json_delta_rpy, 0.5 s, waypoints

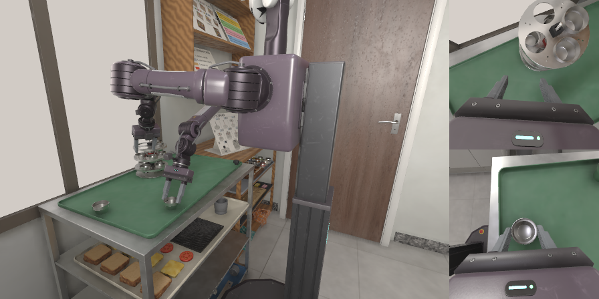R 379 156 43, -4 52 -85, 100 7 0, 54. L 631 32 177, 36 -18 -92, -45 -89 0, 68. Base. Camera -169 769 464, 45 -85 -27, -88 -47 1

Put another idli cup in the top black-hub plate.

{"right": {"position": {"x": 32.8, "y": -15.4, "z": 50.1}, "rotation": {"roll": 0.3, "pitch": 0.0, "yaw": -6.3}, "grip": 0.45}, "left": {"position": {"x": -27.2, "y": 131.9, "z": -39.4}, "rotation": {"roll": -1.6, "pitch": -3.1, "yaw": 14.1}}, "base": {"forward": 0.0, "left": 0.1, "turn_left": 0.0}}
